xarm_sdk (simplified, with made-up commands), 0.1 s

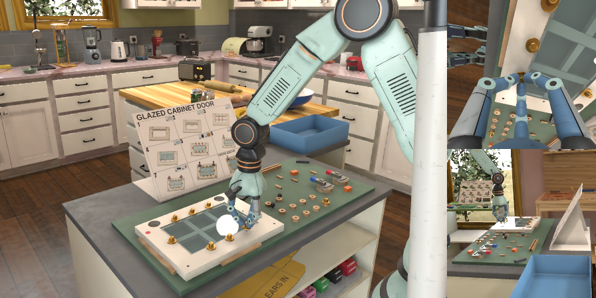R 376 137 67, 1 0 -100, 98 -21 0, 7, tips 0 -12 146, 10 6 146, -10 5 147. Base. Camera -227 728 586, 71 -60 -35, -64 -77 0
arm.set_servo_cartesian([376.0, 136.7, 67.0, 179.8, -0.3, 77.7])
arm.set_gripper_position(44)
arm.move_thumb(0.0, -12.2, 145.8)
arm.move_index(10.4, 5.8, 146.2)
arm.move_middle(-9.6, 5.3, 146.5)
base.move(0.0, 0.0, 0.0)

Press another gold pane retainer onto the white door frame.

arm.set_servo_cartesian([376.1, 136.8, 59.8, 179.7, -0.3, 77.7])
arm.set_gripper_position(0)
arm.move_thumb(0.0, -6.8, 143.5)
arm.move_index(4.1, 2.0, 143.0)
arm.move_middle(-3.3, 1.2, 143.2)
